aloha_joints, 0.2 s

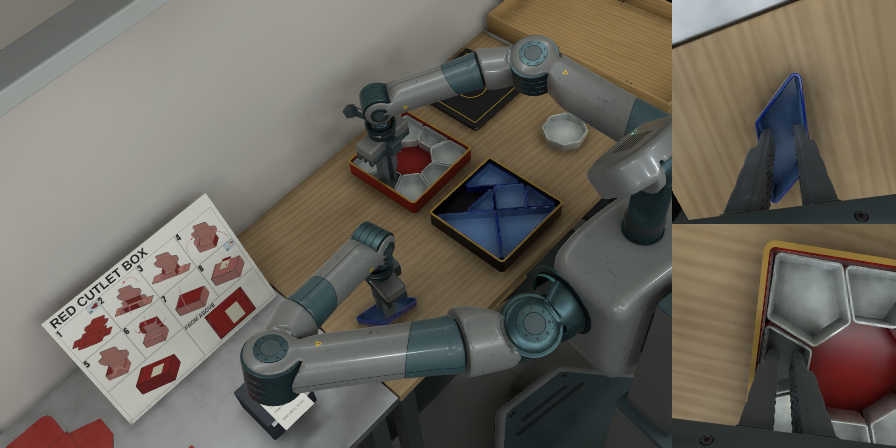R joints 97 -5 -105 60 -76 80 51, 678 109 915, 0 0 -100, 19 -98 0, 13. L joints 115 68 -123 140 -92 76 -21, 396 330 902, 0 0 -100, 100 -3 0, 21. Torso joints 663. Base. Camera -387 722 2419, 55 -23 -80, -56 -81 -15
[2.005, 1.178, -2.149, 2.444, -1.601, 1.334, -0.374, 0.16, 1.699, -0.080, -1.829, 1.050, -1.329, 1.404, 0.898, 0.10, 0.663, 0.000, 0.000, 0.000]

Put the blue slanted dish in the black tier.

[2.005, 1.178, -2.149, 2.445, -1.601, 1.333, -0.373, 0.17, 1.743, -0.059, -1.805, 1.080, -1.308, 1.436, 0.888, 0.10, 0.663, 0.000, 0.000, 0.000]
